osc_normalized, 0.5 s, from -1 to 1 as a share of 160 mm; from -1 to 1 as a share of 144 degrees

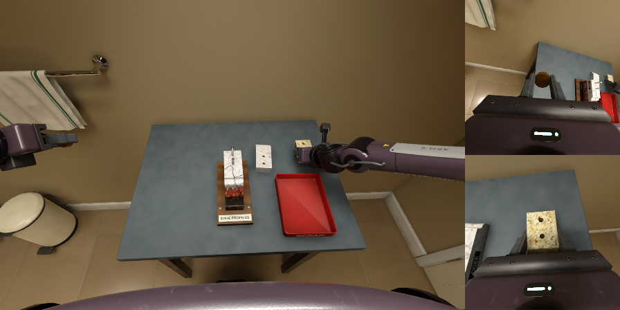R 596 -292 19, 68 0 -73, 0 -100 0, 56. L 442 363 287, 68 -18 -71, 2 -96 27, 29. Base. Head -2 53. Camera 129 -2 634, 60 -2 -80, -4 -100 0

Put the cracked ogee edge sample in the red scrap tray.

[0.004, 0.005, 0.007, 0.000, 0.000, 0.000, -0.41, 0.000, 0.000, 0.000, 0.000, 0.000, 0.000, 1.00, 0.000, 0.000, 0.000, 0.000, 0.000]
